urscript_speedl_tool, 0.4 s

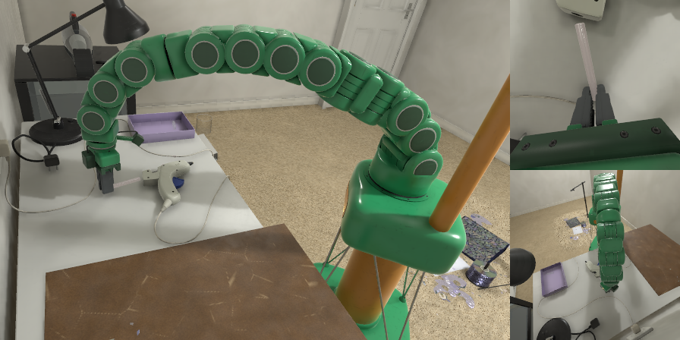R -309 607 762, 0 100 0, 65 0 -76, 10. Camera 1388, 8 54 84, 99 -15 0

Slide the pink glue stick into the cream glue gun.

speedl(in_tool([0.029, -0.001, -0.002, 0.00, 0.00, 0.00]), a=5)
rq_move(255)
